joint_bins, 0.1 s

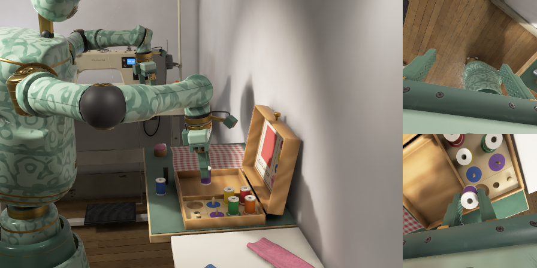R joints 113 59 -104 109 -122 96 -145, 516 -308 106, 13 -3 -99, -26 -96 0, 27. L joints 101 85 -81 126 127 -115 95, 407 391 145, 9 3 -99, 29 -96 0, 110. Torso joints 239. Base. Camera 327 -1482 619, 14 93 -33, 99 -15 0

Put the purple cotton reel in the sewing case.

128 134 127 121 129 125 114 48 128 128 128 128 128 128 128 255 128 128 128 128
